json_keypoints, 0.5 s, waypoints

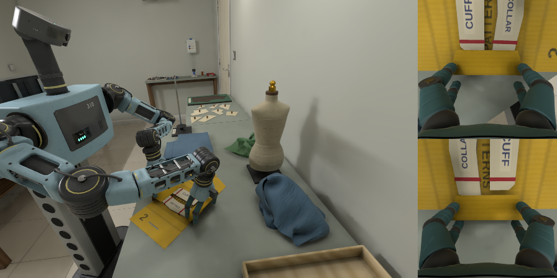R 532 -65 31, -15 8 -98, 47 88 0, 95, tips 18 -55 132, 19 56 131, -19 53 132, -19 -54 132. L 348 32 34, 15 -8 -99, -47 -88 0, 102, tips 19 59 131, 19 -59 131, -19 -59 131, -19 58 131. Base. Camera 676 -551 564, -18 87 -45, 98 17 -6
{"right": {"points": [550.5, -75.3, 148.7, 505.0, -115.9, 30.5, 558.8, -14.8, 30.6], "thumb": [18.2, -54.7, 131.8], "index": [18.6, 56.1, 131.4], "middle": [-18.6, 53.4, 131.8], "ring": [-18.6, -53.6, 131.8]}, "left": {"points": [329.8, 41.8, 152.6, 319.3, -21.8, 34.5, 376.7, 85.5, 34.3], "thumb": [18.5, 58.6, 131.0], "index": [18.6, -59.3, 130.6], "middle": [-18.6, -58.5, 130.9], "ring": [-18.6, 58.5, 130.8]}, "base": [0.0, 0.0, 0.000]}

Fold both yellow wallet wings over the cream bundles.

{"right": {"points": [550.3, -75.0, 148.8, 504.1, -117.1, 30.6, 559.4, -13.4, 30.6], "thumb": [19.2, -56.7, 130.4], "index": [18.6, 57.0, 130.8], "middle": [-18.6, 55.9, 131.1], "ring": [-18.6, -56.1, 131.3]}, "left": {"points": [320.4, 47.6, 150.0, 310.0, -15.5, 32.1, 366.2, 90.2, 31.4], "thumb": [18.5, 58.2, 131.0], "index": [18.6, -57.8, 131.3], "middle": [-18.6, -58.4, 131.0], "ring": [-18.6, 58.2, 130.9]}, "base": [0.0, 0.1, 0.000]}
